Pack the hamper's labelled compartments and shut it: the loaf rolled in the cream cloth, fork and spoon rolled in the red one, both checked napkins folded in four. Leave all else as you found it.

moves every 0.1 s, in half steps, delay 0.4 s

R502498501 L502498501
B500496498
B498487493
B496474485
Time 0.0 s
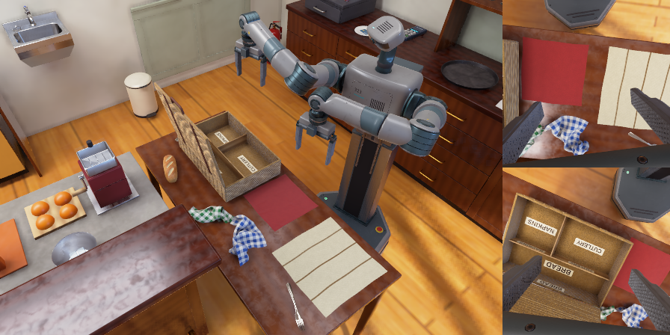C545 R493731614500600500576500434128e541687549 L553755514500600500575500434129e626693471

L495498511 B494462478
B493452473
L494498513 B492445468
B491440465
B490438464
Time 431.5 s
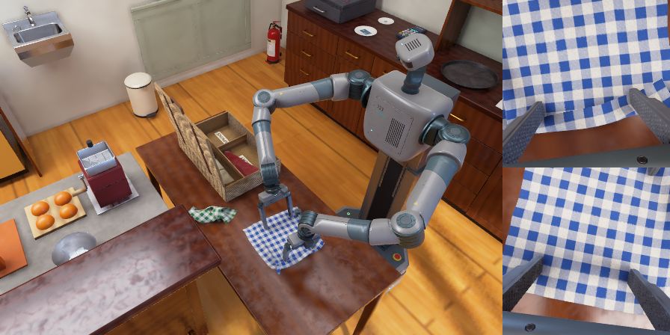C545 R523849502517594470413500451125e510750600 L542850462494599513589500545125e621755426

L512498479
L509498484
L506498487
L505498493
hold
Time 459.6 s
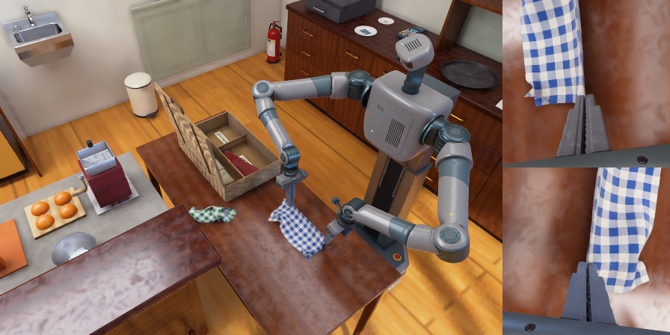C545 R538842522505597476417490445002e509747614 L573842471474596510579515559002e650752411

R512510511e511532505
hold
hold
R502498501
hold
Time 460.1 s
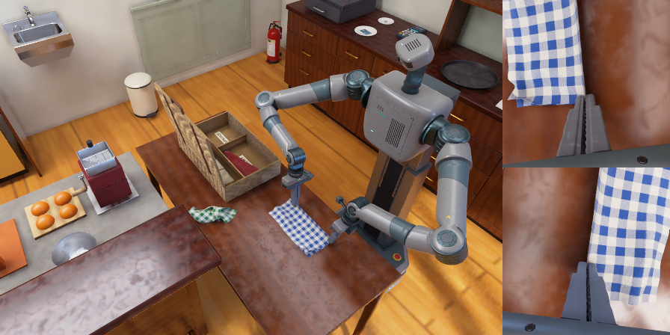C545 R544848526504597477417490445002e513766620 L579848476474596507579516559002e651756411

L502498501499500502500
hold
hold
hold
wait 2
R502500501
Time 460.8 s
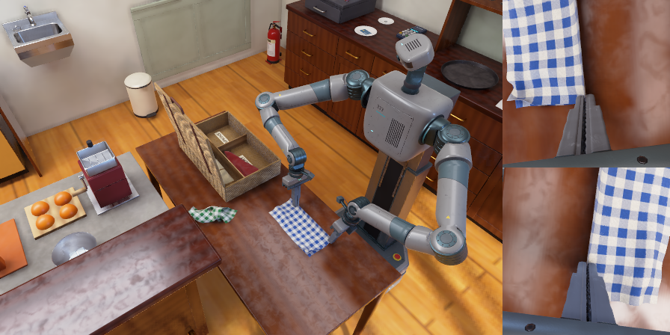C545 R544848526503597477417490445002e514768620 L579848476474596507579517559002e651757411

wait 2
R504500501501498498510 L506500502501500498510
R508500503501494498514 L509502504502500497514
R513500506502492497500 L513502509503502495500
R518498510502490497500 L518502512505502493500
R520498514502490497500 L520500514505502493500
R520498514502490497505 L520500514503502495505
R520500514504490498500 L520500514503502495500
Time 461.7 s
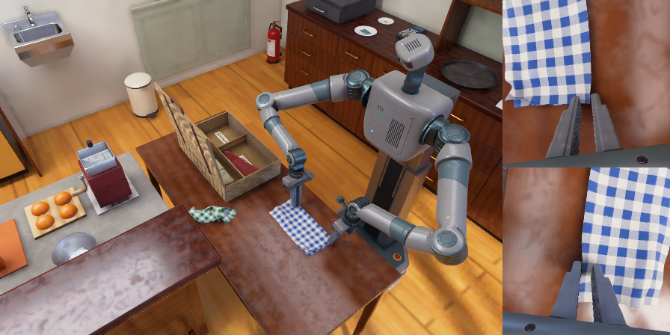C545 R545849526504597478418491444016e514768620 L580848476475597508579516559016e651757411

R520500514504490498500 L520500514503500495500
R516498511501490498500 L516498511
R513498509501492498500 L513498509502500497500
hold
hold
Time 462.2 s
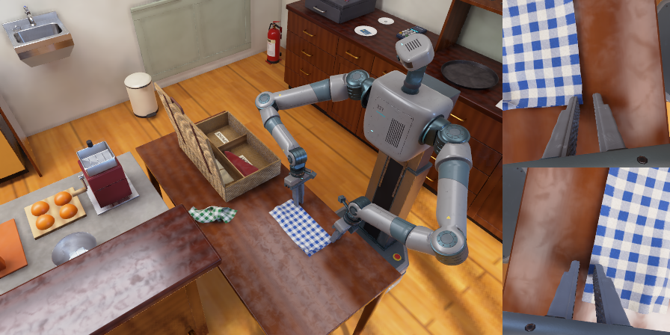C545 R549849529508598480422494438021e514768620 L583849479479597511581511558021e651757411

hold
hold
R503484502502494501504 L505484503500500500504
R507468505502488501510 L509468504501502498510
R508448503504476501500 L512448504502502497500
R508438503506468502504 L512438501505502496500e507454490
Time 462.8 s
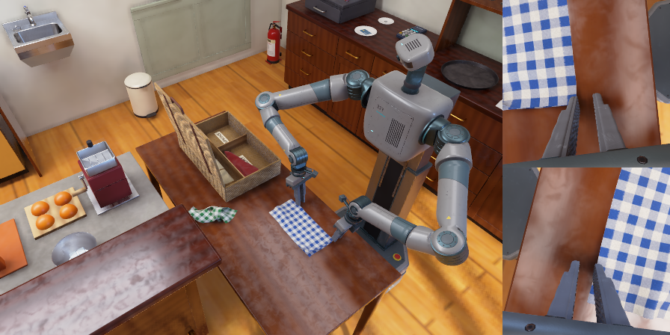C545 R551849530510598481425495434021e514768620 L585849480481597512581508558021e652758411

R503436495508462503500 L506436495507504497500
R500442490506460502504 L503442485507506497503
R495450479504460501500e489456456 L497450476508506498500
R488456472504460501504 L490454469507506500500
R485458465503460502500 L486458464509506501500
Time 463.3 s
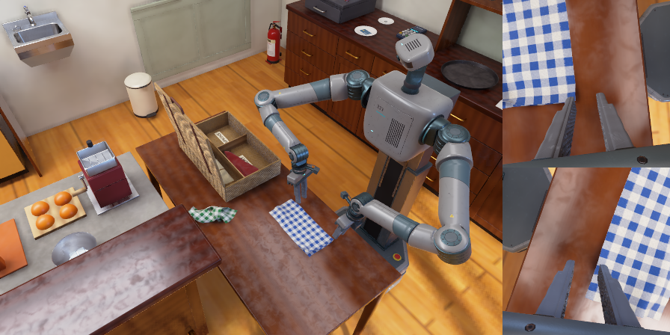C545 R551842530511598484433496426035e512763618 L587842480482598514581507558031e653753410

R483462461503458502504 L484460460509508501504
R484464460502458501500 L485464458509508501500
R486466461502458501504 L485466458507506500503
R488468465502460501500 L485470463506506502500
R490470469503460502506 L487472466508506503503
